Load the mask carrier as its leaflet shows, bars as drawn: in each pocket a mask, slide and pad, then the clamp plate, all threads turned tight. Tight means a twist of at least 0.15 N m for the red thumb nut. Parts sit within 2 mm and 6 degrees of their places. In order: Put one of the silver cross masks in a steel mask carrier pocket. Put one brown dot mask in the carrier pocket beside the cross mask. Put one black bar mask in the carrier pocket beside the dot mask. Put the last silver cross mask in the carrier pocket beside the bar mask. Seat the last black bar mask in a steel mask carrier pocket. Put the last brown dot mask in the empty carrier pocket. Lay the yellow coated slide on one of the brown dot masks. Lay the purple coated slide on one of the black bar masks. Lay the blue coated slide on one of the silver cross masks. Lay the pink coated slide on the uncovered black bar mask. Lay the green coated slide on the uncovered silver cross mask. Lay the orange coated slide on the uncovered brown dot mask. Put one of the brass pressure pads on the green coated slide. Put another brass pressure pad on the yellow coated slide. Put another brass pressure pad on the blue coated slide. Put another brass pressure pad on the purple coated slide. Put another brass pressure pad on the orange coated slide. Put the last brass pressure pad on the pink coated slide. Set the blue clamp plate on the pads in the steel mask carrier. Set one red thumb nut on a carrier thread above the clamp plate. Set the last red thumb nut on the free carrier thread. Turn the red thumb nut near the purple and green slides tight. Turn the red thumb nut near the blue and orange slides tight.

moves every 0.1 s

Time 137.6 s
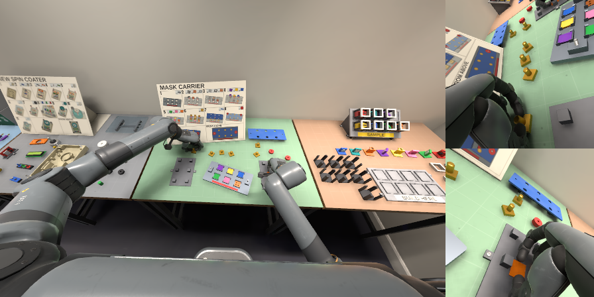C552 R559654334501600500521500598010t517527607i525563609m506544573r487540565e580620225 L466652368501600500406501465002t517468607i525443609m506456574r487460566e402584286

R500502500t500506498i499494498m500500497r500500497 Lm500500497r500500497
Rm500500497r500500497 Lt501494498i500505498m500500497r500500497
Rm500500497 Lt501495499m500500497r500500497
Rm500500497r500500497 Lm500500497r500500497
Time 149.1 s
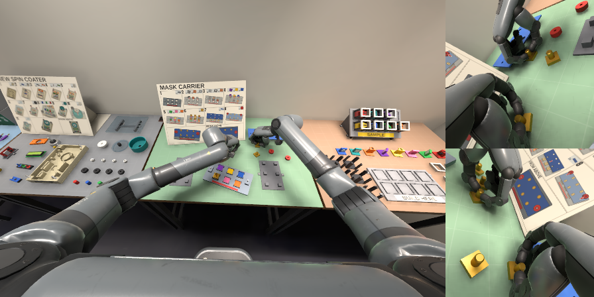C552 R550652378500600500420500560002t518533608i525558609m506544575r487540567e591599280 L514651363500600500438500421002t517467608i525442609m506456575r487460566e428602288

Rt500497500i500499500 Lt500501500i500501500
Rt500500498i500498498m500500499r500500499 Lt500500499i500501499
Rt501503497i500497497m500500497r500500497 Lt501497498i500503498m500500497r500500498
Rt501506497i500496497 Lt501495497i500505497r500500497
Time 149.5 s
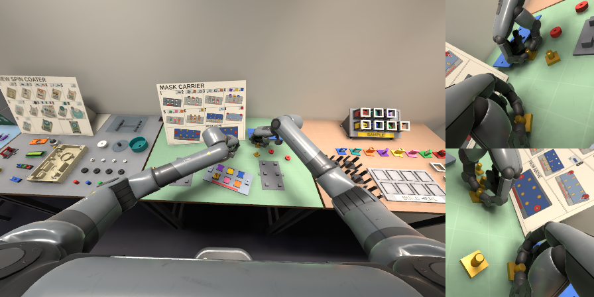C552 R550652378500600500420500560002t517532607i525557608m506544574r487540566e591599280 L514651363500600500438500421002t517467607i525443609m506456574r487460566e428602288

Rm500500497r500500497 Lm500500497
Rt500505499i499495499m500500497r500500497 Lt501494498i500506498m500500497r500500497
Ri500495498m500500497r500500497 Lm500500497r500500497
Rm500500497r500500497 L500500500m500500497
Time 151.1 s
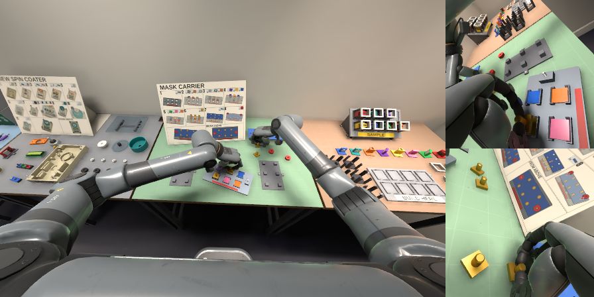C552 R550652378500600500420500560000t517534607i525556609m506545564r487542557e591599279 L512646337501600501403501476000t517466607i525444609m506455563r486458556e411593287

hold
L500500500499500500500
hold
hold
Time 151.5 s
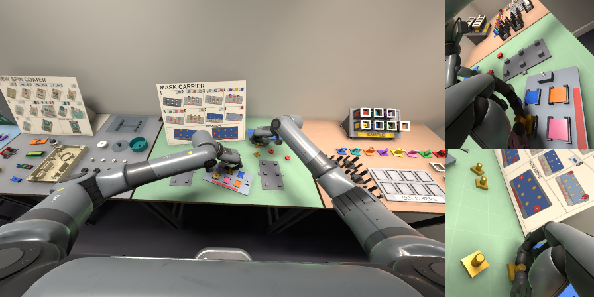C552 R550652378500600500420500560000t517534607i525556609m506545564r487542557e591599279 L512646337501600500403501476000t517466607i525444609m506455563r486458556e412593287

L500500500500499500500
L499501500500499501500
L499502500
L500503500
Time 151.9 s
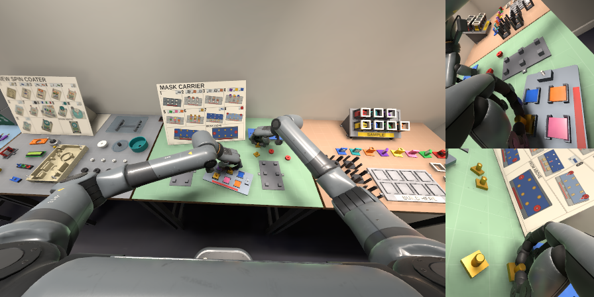C552 R550652378500600500420500560000t517534607i525556609m506545564r487542557e591599279 L512647337500600500403500475000t517466607i525444609m506455563r486458556e412593287

L500503500
L500502500
L500501500
L500501500
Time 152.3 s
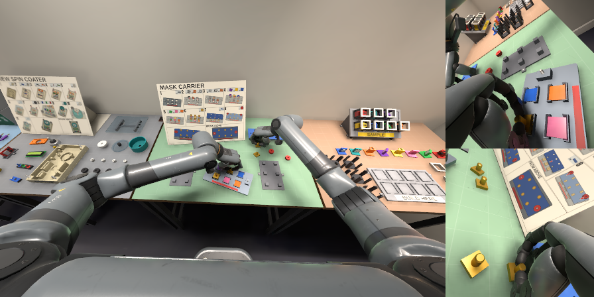C552 R550652378500600500420500560000t517534607i525556609m506545564r487542557e591599279 L512648337500600500403500475000t517466607i525444609m506455563r486458556e412593287

L500501500
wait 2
Lt501497499i500503498
L500500500t500500501i500501500
Lt500501500i500499500
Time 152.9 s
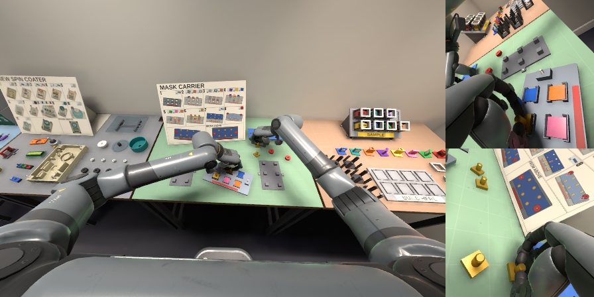C552 R550652378500600500420500560000t517534607i525556609m506545564r487542557e591599279 L512648337500600500403500475001t517467607i525444609m506455563r486458556e412593287

Lt500502500i500498500
Lt500502499i500497500
Lt500503500i500497500
Lt500504500i500495500m500501504r500501504
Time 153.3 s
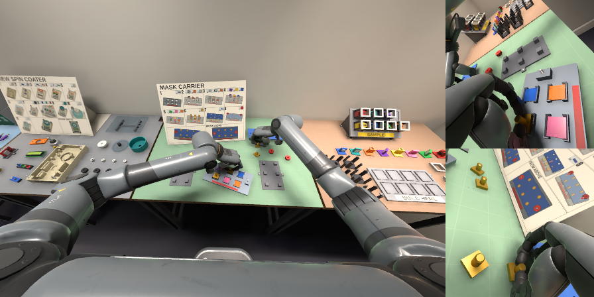C552 R550652378500600500420500560000t517534607i525556609m506545564r487542557e591599279 L512648337500600500403500475005t517469607i525441609m506455563r486458556e412593287

Lt500502500m500502507r500501505
R500499500499501500500 L500498500i500497500m500501508r500500506
R500492499 L500492500m500500507r500501506
R498485496500502500500 L499485502m500500505r500501505
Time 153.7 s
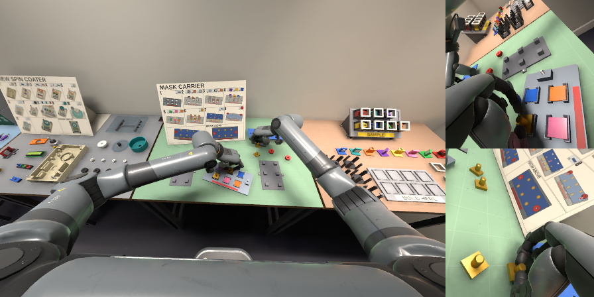C552 R550651378500600499420500560000t517534607i525556609m506545564r487542557e591599279 L512646337500600500403500475008t517471607i525437609m506456571r487459563e412593287

R491482485500505500500 L492480509500502500500
R484482472500507500500 L483479518500505500500m500500502r500500502
R478488462500508500500e506517468 L474485529500507500500
R474496456500509500500 L468495537500508500500
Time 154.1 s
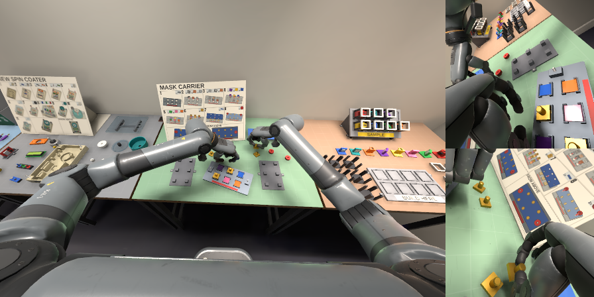C552 R544644367500600500427500568000t517534607i525556609m506545564r487542557e595604270 L505639345500600500402500482008t517471607i525437609m506457575r487460566e409586291

R472500454500509500500 L466501539500508500500
R472501454499509500500 L468504536500508500500
R474500455499509500500 L475510529500507500500
R475500457499508500500 L482515521500505500500
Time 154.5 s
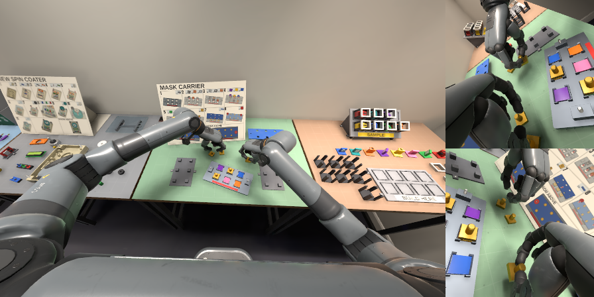C552 R532644347500600500437500578000t517534607i525556609m506545564r487542557e594612254 L492641360501600500400500493008t517471607i525437609m506456575r487460567e411582294

R478501463500507500500 L490515511500503500500
R483502470500506500500 L497512504500502500500
R489505481499504500500 L499508501
R494508491499502500500
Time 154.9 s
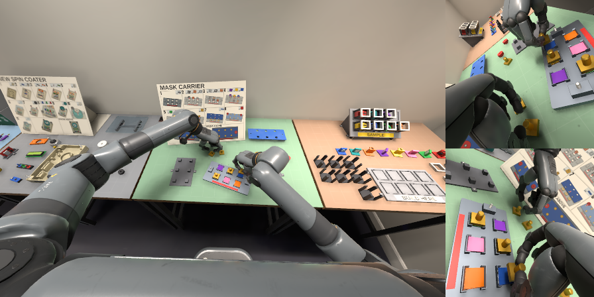C552 R525645334500600500445500583000t517534607i525556609m506545564r487542557e591616244 L490646363501600499400501497008t517471607i525437609m506456575r487460567e413584296

R498507497
hold
hold
hold
R501500500 L500504499
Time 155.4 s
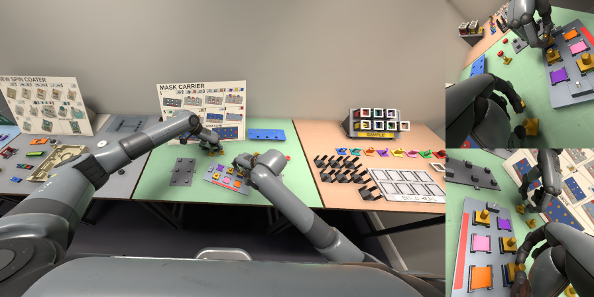C552 R524647333500600499445501584000t517534607i525556609m506545564r487542557e590616243 L489646363501600499400501497008t517471607i525437609m506456575r487460567e413584295

R501502499501501500500 L500509499501501501500
R501503499 L500511499
R500503500 L500509499t501498501i500503500
R500503500 L500507500t501496501i500505500
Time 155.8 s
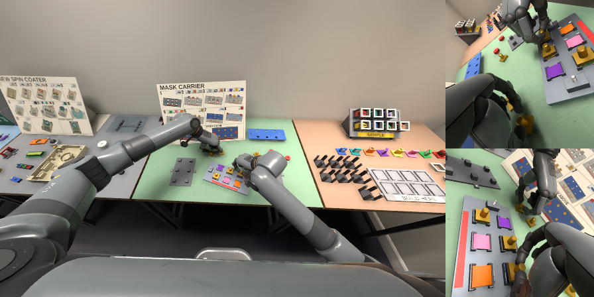C552 R524648333500600500446500584000t517534607i525556609m506545564r487542557e590616242 L489650363500600500400500498008t517471607i525437609m506456575r487460567e414585295

R500502500 L500505500
L500502500t500496500i500505500
R500501499t502505499i499493496r500501499 Li500505500
Lt500497500i500505500
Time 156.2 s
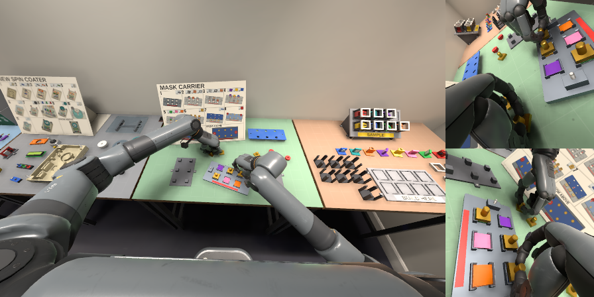C552 R524649333500600500446500584000t517534607i525556609m506545564r486542557e590616242 L489652363500600500400500498001t517467608i525443609m506456575r487460567e415586295

Lt500500499i500501499
Lt501498497i500503497m500500498r500500498
Lt501495496i500504496m500500497r500500497
hold
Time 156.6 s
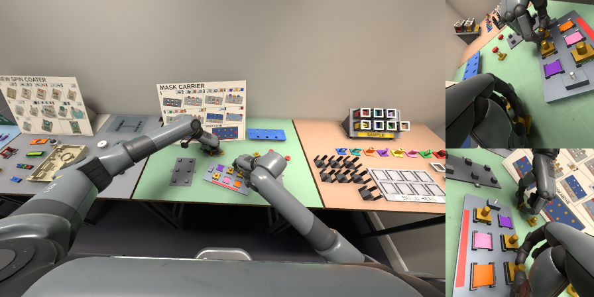C552 R524649333500600500446500584001t517533607i525556609m506545564r486543556e590616242 L489652363500600500400500498000t517467607i525444608m506456573r487459565e415586295

Lt501494499i500506498m500500497r500500497
Lm500500497r500500497
Lm500500497
Lm500500497r500500497
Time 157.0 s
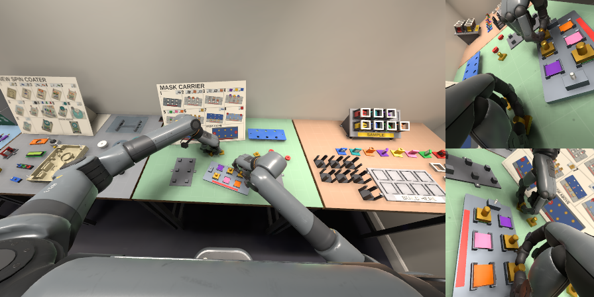C552 R524649333500600500446500584001t517533608i525556609m506545564r486543556e590616242 L489652363500600500400500498000t517466607i525444609m506456570r487459561e415586295

Lt501496498i500505497m500500497
Lm500500497r500499497
Lm500500497
Lm500500497r500499498
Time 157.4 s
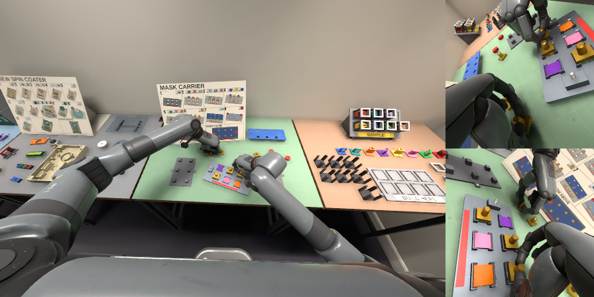C552 R524649333500600500446500584001t517533608i525556609m506545564r486543556e590616242 L489652363500600500400500498000t517467607i525444609m506456565r487459558e415586295

Rt501503499i500497498
Rt500499500i500499500
Ri500501500 Lm500499499r500499499
Rt500498500i500502500
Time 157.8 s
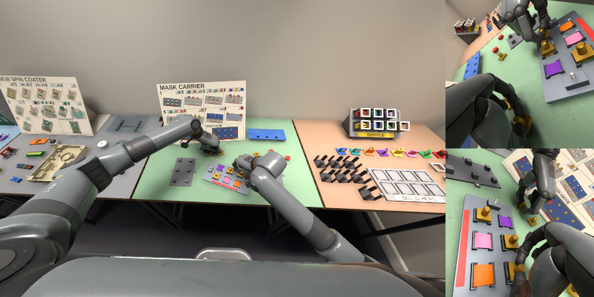C552 R524649333500600500446500584002t517532608i525556609m506545564r486543556e590616242 L489652363500600500400500498000t517467607i525444609m506456564r487458557e415586295

Rt500498500i500503500
Rt500497500i500503500
Rt500496500i500506500m500499504r500498504
Rt500498500m500500506r500497506
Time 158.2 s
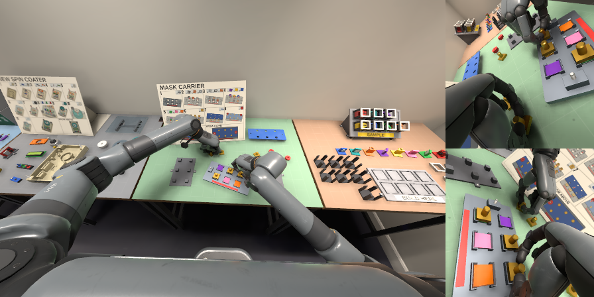C552 R524649333500600500446500584007t517529607i525562609m506544566r487542558e590616242 L489652363500600500400500498000t517467607i525444609m506455563r486457557e415586295

Rm500500506r500498508
R500496500t501500500i500501500m500500506 L500497500
R500489500m500499505r500500505 L500490499500499500500
R506485507500504500500m500499504 L504484493500497500500
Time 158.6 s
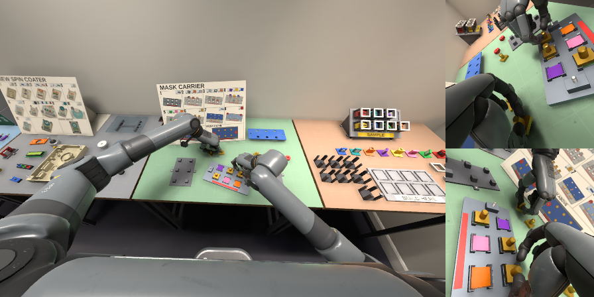C552 R524646333500600500446500584008t517529607i525564609m506544573r487540565e590616242 L490649362500600500400500496000t517467607i525444609m506455563r486457557e414585295

R515487519500511500500 L510481482500494500500
R523492530500517500500 L515484471500492499500
R529497537500520500500m500500501 L518492464500490499500t502495498i500506496
R532499539500521500500 L518498464500491500500
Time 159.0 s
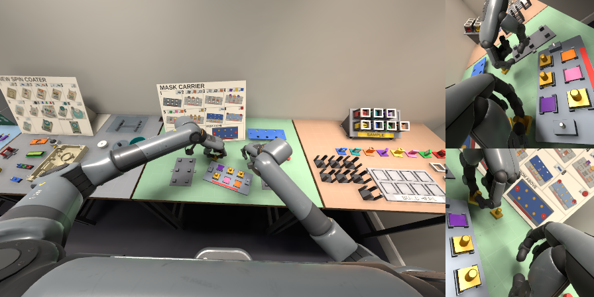C552 R535643347499600499470500595008t518529607i525564609m506543575r487540566e587616248 L496644349500600500401500484000t517467607i525444609m506455563r486457557e407585290

R531500539500521500500 L516501469499493500500
R528502536501519499500 L512504478499495500500e496505493
R523505529501516499500 L507507488500497500500
R516508520500511499500 L503507495
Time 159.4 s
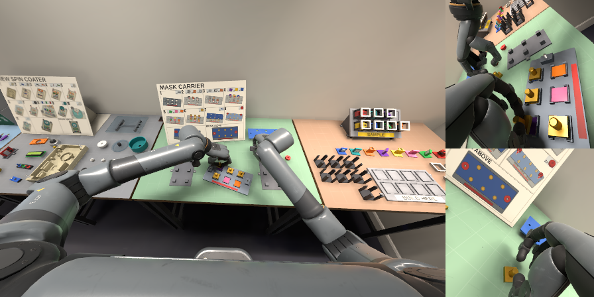C552 R546644360500600500494500600008t518529607i525564609m506543575r487540566e583616256 L500645341500600500403500477000t517467607i525444609m506455563r486457557e405588286

R507510510500507500500 L501504499500499499500
R503508504501504500500
R501505500
hold
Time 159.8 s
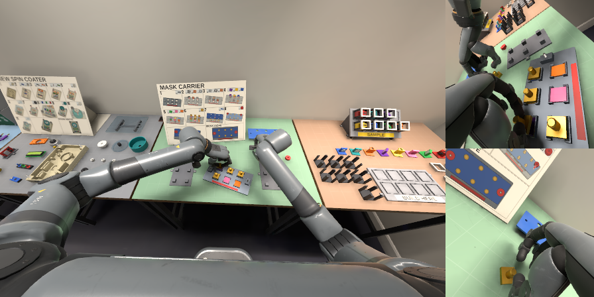C552 R548647363500600500501500600008t518529607i525564609m506543575r487540566e582616257 L501646341500600500403501476000t517467607i525444609m506455563r486457557e405589285

hold
hold
R499504500 L499500499499496501500
R498508499 L499501498499493501500
R498509499 L500503498500495500500
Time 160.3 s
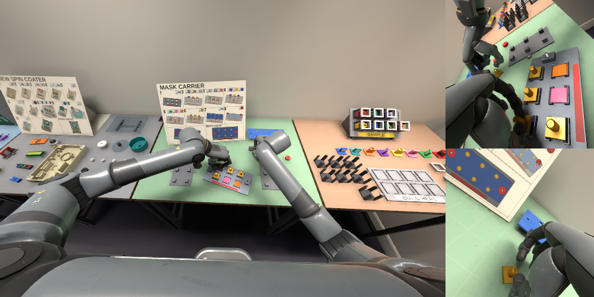C552 R548649363500600500501500600008t518529607i525564609m506543575r487540566e581617256 L500646341500600499404499471000t517467607i525444609m506455563r486457557e405589284

R499509499t500502500i500497500 L500503499
R500507500t500504500i500495500 L500503500
R500505500 L500502500
Ri500495500 L500501500
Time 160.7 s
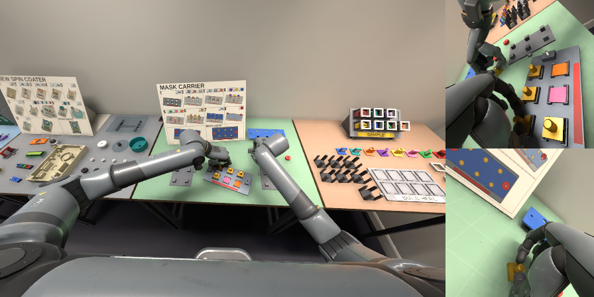C552 R548652363500600500501500600003t518532607i525560609m506543575r487540566e581617255 L500648341500600499405500470000t517467607i525444609m506455563r486457557e405590284

Rt500502500i500495500 L500501500
Ri500495500 Lt501496499
Rt500499500i500499499 Lt501498500i500503498
Rt500502499i500498498m500500498r500500499 Lm500500502r500500501
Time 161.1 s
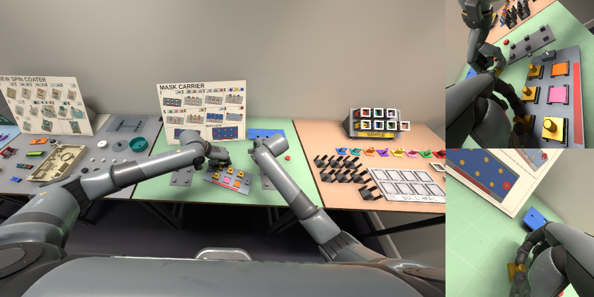C552 R547652363500600500501500600001t517532608i525556610m506543575r487540566e581617256 L501648341500600500405500470001t517467607i525444609m506455563r486457557e405590284

Rt501505497i500496496m500500497r500500497 Lm500500503r500501502
Lr500501503
Rt501506498i500494498m500500497r500500497 Lm500501502
Rm500500497r500500497
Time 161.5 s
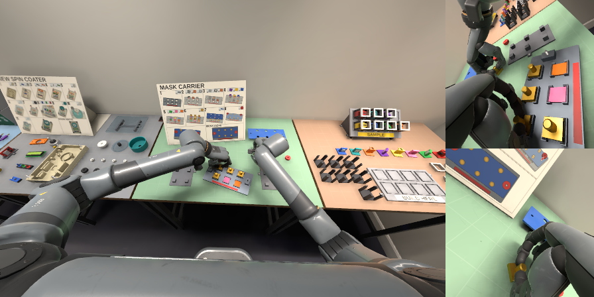C552 R547652363500600500501500600000t517533606i525556608m506544572r487540563e581617256 L500648341500600499405500470001t517467608i525444609m506456566r487458559e405590284

Rm500500497
Rm500500497r500500497 Li500502499
Rm500500497r500500497 Lt500499500i500501500
L500499500t500501500i500499500
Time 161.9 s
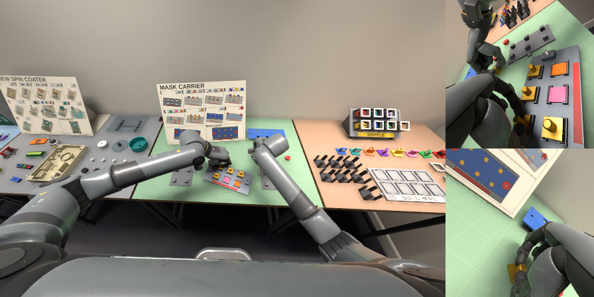C552 R548652363500600500501500600000t517533607i525556609m506544568r487540560e581617256 L500648341500600499405500470001t517468608i525444609m506456567r487458560e405590284

Rm500500497r500501497 Lt500502500
Lt500502500i500498500
Lt500503500i500497500
Rm500501498r500501499 Lt500504500i500494500m500500501r500500501
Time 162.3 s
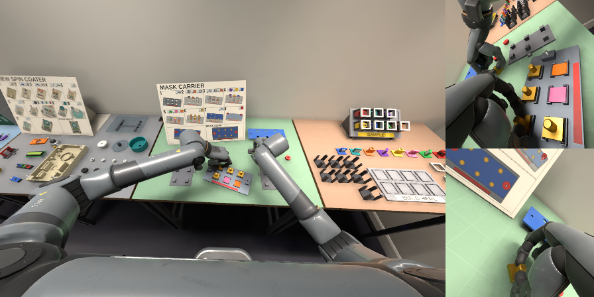C552 R548652363500600500501500600000t517533607i525556609m506544565r487541557e581617256 L500648341500600499405500470004t517470608i525442609m506456567r487458560e405590284

Lt500502500m500500504r500501504
Lm500500506r500501505
Li500498500m500500506r500501505
hold
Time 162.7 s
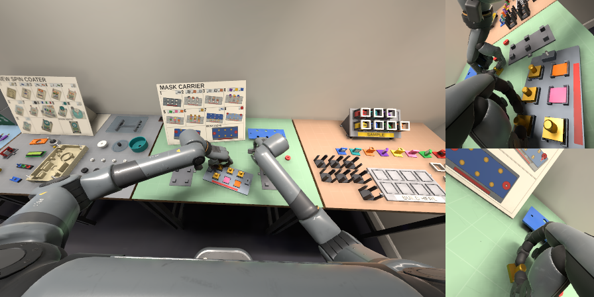C552 R548652363500600500501500600000t517533607i525556609m506545564r487542557e581617256 L501648341500600499405500470008t517471608i525437609m506456572r487459564e405590284

R500500500 Lm500500502r500500502
R500494500500499500500 L500495500
R499486499500497500500 L500490501t500500499m500500501
R493477491500493500500 L500491512500495500500t500499500
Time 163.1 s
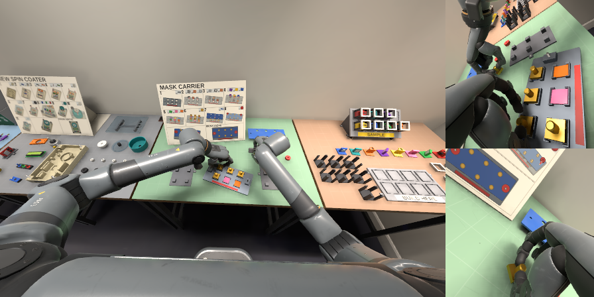C552 R548650362500600500500500600000t517533607i525556609m506545564r487542557e582617256 L500646341500600499405500470009t517471608i525436609m506457574r487459566e405589284

R486472480500489500500 L500497525500489500500
R479477468500487500500 L501500535500485500500
R473487460499485500500 L502501540500483500500
R470494456499484500500 L502502537501485500500
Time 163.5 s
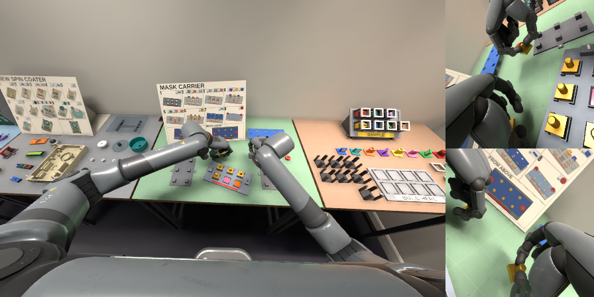C552 R539640350500600500480500598000t517534607i525556609m506545564r487542557e585617250 L501645355500600499413499451008t517471608i525436609m506456575r487459566e411591288

R470498455500484500500 L501501531501488500500
R470501455500484500500 L501502521501491500500t500501500
R470503456499484500500 L500503512501494500500
R475507463499486500500 L500502506
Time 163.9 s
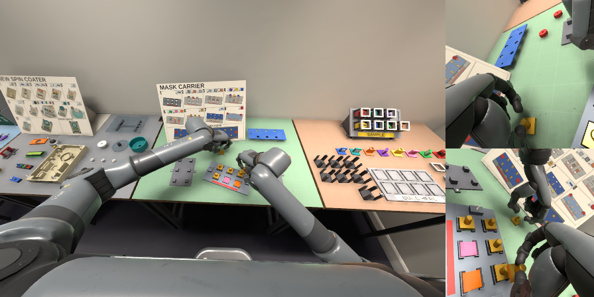C552 R525640330500600500457500590000t517534607i525556609m506545564r487542557e588617240 L501646365500600499421499439008t517471608i525436609m506456575r487459566e416592291

R481513472499489501500
R488515483500493501500
R495514493500496500500
R499509498499498500500
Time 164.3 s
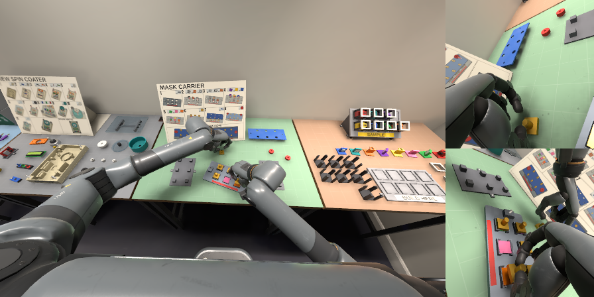C552 R520646322500600500446500584000t517534607i525556609m506545564r487542557e589617235 L501646366500600500421500438009t517471608i525436609m506456575r487459566e416592291

R500504500
Rt502505498i500494496r500501500
hold
hold
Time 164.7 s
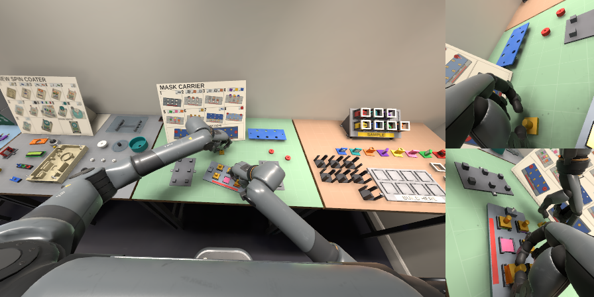C552 R520647322500600500446500584000t517533607i525556609m506545564r486543556e589617235 L501646366500600500421500438009t517471608i525436609m506456575r487459566e416592291

R499499499500504500500 L500503499
R499500499501509500500 L501507499
R499502499501507500500 L501510499
R500503499500503500500 L501510500t500499500i500502500
